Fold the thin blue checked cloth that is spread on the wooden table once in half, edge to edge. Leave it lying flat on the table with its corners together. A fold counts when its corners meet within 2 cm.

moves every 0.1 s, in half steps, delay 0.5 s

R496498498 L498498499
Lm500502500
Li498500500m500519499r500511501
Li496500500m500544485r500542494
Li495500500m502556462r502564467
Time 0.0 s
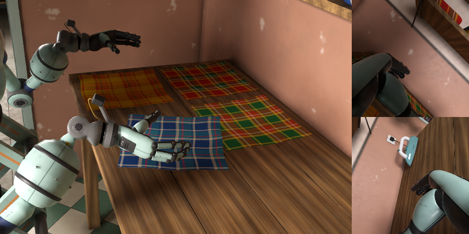C529 R502638482576502565561536429096t515488623i521606624m504606625r487607622e399679425 L464631612585512449448511415096t515512623i521394624m504394625r487393622e356690632

Lm502543456r503552448
Li498500500m502519468r503525455
Lr501503475
Lm500501494r500500492
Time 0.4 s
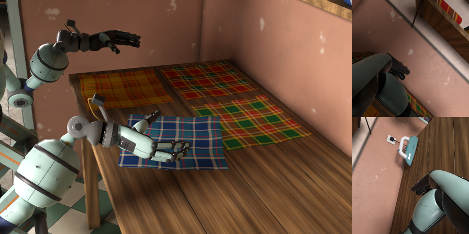C529 R502638482576502565560536429096t515488623i521606624m504606625r487607622e399679425 L464631612585512449448510415092t515512623i519394624m504415623r487408622e356689632

Lm500500495r500500496
Rm500498500
Ri498500500m500481499r500489501
Ri496500500m500456485r500458494
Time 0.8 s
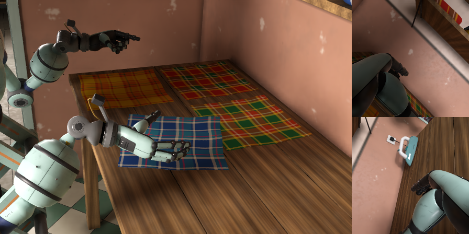C529 R502638482576502565561536429096t515488623i521606624m504606625r487607622e399679425 L464631612585512449448510415071t515512623i516395624m506456579r490460570e356689632

Ri495500500m502444462r502436467
Rm502457456r503448447
Ri498500500m502481468r502476456
Rr501496478
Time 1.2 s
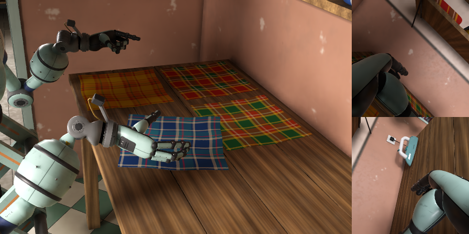C529 R502638482576502565561536429096t515488623i521606624m504605625r487606622e399679425 L464631612585512449448510415072t515512623i516395624m506456575r490460567e356689632

Rm500499494r500499493
Rm500500495r500500495
R498494499 L496494498
R496482498e516484507 L496482498e509482500
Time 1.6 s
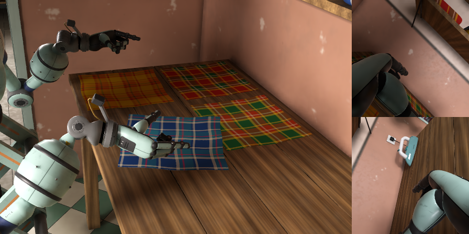C529 R502638482576502565560536429071t515488623i516604624m506544582r490540575e399679425 L464631612585512449448510415072t515512623i516395624m506456574r490460566e356689632

R496464498e515466507 L498464499e509464500
R497450497e517452506 L496448498e511450500
R497444497e523450504 L496444500e516450503
R497450497e520456505 L497450501e513454501
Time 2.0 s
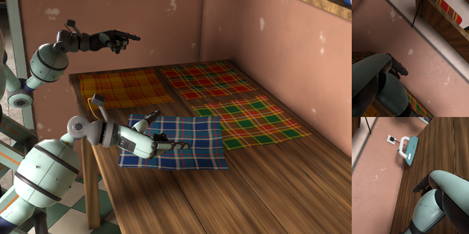C529 R502638482576502565560536429072t515488623i516605624m506544575r490540567e399679425 L464631612585512449448510415072t515512623i516395624m506456574r490460566e356689632

R496458498e516458507 L498456499e509456500
R496460498e514460508 L498460499e507456499
R496458498e515458507 L496458498e507456499
R497464497e510460507 L496464498e502458496
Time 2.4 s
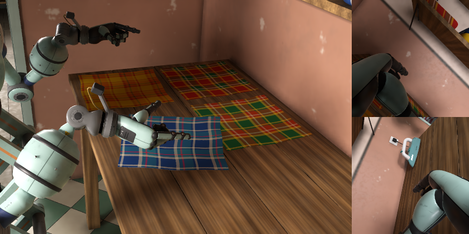C529 R502629482576502565561536429072t515488623i516605624m506544574r490540566e401670425 L464621612585512449448510415072t515512623i516395624m506456574r490460566e358681633

R497480497e507472508 L496478498e497470497
L498492499
hold
hold
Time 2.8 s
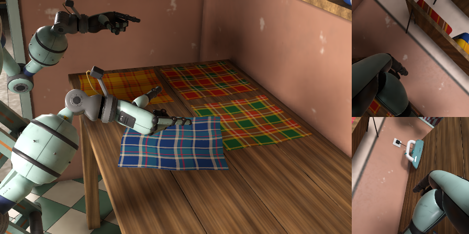C529 R502621482576502565561536429072t515488623i516605624m506544574r490540566e401663425 L464613612585512449448510415072t515512623i516395624m506456574r490460566e358674633

R498496499
hold
R495502506496496500500t500504501i500497501 L498502495504502502500t500496501i500503501
R494510517488490501500t500507502i499493502 L503512488509506504500t500493502i499507502
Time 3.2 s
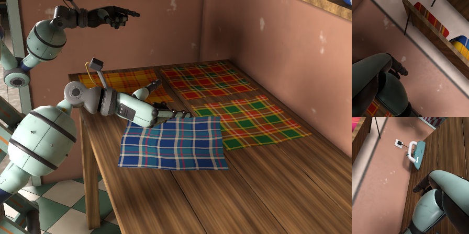C529 R501617482576502565561536429072t515488623i516605624m506544574r490540566e399657425 L464610612585512449448511415072t515512623i516395624m506456574r490460566e356668632

R494520528481484503500t500510501i500490501 L511522481515512505500t500490501i500510501
R493528536477480503500t500511501i500489501 L513528475519516506500t500489501i500511501
R490532542474478504500t500511500i500490500e527470479 L512534473523518508500t500489500i500510500
R490534542472478503500i500499500e531464479 L512536473523518508500i500501500
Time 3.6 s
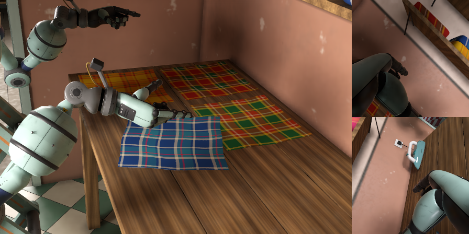C529 R502617482576502565561536429072t515488623i516605624m506544574r490540566e399658425 L464610612585512449448511415072t515512623i516395624m506456574r490460566e356668632

R489536539471476502500t500506500i500492500m500500499r500500499e533464480 L512538474523520508500t500494500i500508500m500500499r500500499
R488538536472476505500t500499500i500499500m501500500 L509538475522520510500t500501500i500501500m501500500
R484540535472476505500t500501500i500497500 L508540477522518510500t500499500i500503500m501500500
R483538534472476505500t500504500i500497500 L507540479523518508500t500496500i500503500m500500501
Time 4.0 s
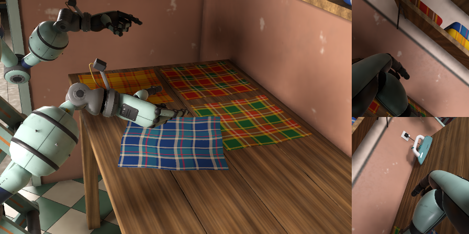C529 R500623490567513573569527432054t515500625i515593626m506544574r490540566e400655422 L466615608579522443440518422054t515500625i515407626m506456574r490460566e355666636

R479540532472476505500t501517499i501484499m500500497r500500498 L505542480523518508500t501483499i501516499m500500498r500500498
R475540531472476503500t500500499i500499500m499500500r500500501 L504542482523518508500t500500499i500501500m499500500r500500501
R472538527472476503500t500503500i500498500r500500501 L504544482522518510500t500497500i500502500r500500501e519462531
R470538524472478505500t499492500i499508500 L503544484522518510500t499508500i499492500m500500501e521462531
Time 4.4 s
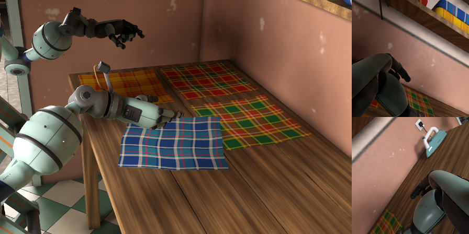C529 R498632499553531579579516440046t515505625i515588626m506544574r490540566e403647417 L469624602569537438428525435046t515495625i515412626m506456574r490460566e354661644

R467538520472478505500 L499544487525520509500e522466525
R465540519472476503500 L499546488525520509500e522472519
R464538517472476503500 L498542490523518508500e525472518
R463538514472476505500 L497544492522518510500
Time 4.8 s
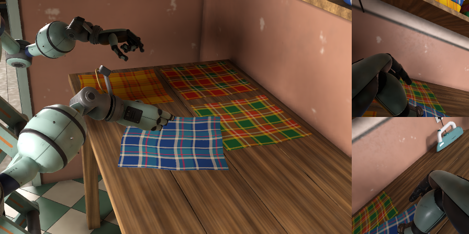C529 R494641506539548579588507453034t516513624i516580626m506544573r490540565e407641413 L470634597558551437419531450034t516487624i516420626m506456573r490460565e354656649

R465538510472476505500 L498546495522518510500
R464536508472476503500 L497544497522518510500
R464538506472478503500 L495544498523518508500
R465538504472478505500 L495544498523518508500
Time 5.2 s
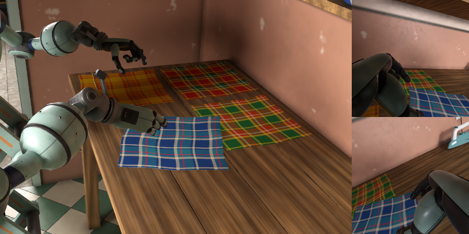C529 R487650511524565572595501467042t515507624i515586626m506544574r490540566e411634411 L470645595546565439411532468042t515493624i515414626m506456574r490460566e356649655

R469532501474478504500 L496540500520516509500
R476526500479482504500 L496532500516514507500
R484516497486490502500 L496520500511510505500
L496508500
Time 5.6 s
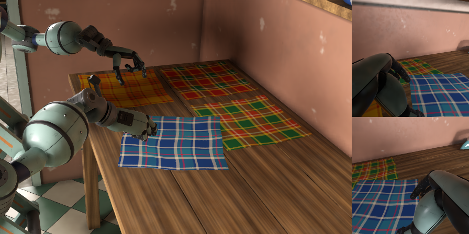C529 R478660513509581558599498486042t515507624i515586626m506544574r490540566e415631411 L470657594532578447405530487042t515493624i515414626m506456574r490460566e360643659

R495500498500498500500
hold
hold
hold
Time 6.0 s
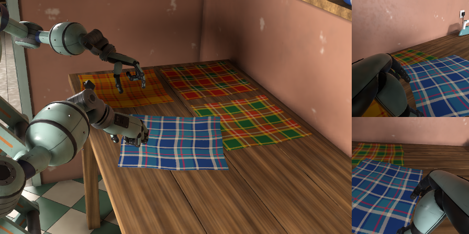C529 R473666513501589546600500499042t515507624i515586626m506544574r490540566e417631412 L469664594523586454403526500042t515493624i515414626m506456574r490460566e362640660

hold
hold
R495498496 L495498496
hold
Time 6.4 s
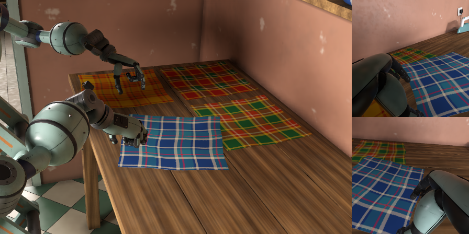C529 R473666513500589546600500500042t515507624i515586626m506544574r490540566e417631412 L469664594523586454403526501042t515493624i515414626m506456574r490460566e362640660

hold
R496502498 L497500497
R495516502 L503516488500500509500
R491532509 L510534478500498520500
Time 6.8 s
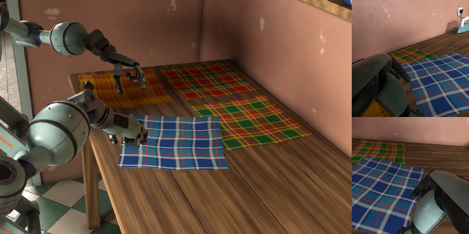C529 R473666513500589546600500500042t515507624i515586626m506544574r490540566e417631412 L469664594523586454403526501042t515493624i515414626m506456574r490460566e362640660

R490544513e501542527 L514546473499498526500
R492548512 L514550473501498527500
R493550510 L513552477501500522500
R492548507 L508550482500500515500
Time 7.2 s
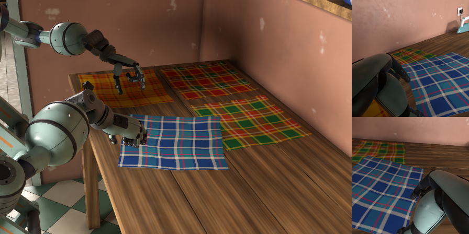C529 R472667513500589546600500500042t515507624i515586626m506544574r490540566e417631412 L469666593521587454403524501042t515493624i515414626m506456574r490460566e363641660

R494538504 L502542490500500511500
R495530502 L499534493
R496524500 L499524497
R498516499 L498516499
